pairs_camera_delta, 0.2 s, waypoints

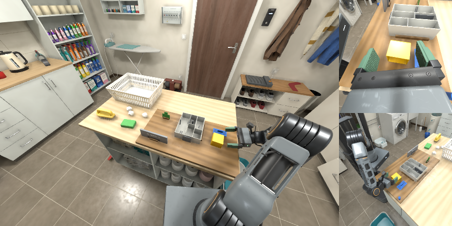R 345 141 670, -93 6 35, 17 -80 58, 90. Base. Camera 675, 0 -72 -69

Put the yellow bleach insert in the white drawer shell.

position x=+5 y=+7 z=+6 rotation rx=-2.7 ry=-0.7 rz=+9.1 | base forward=+0 left=+0 turn_left=+0.0
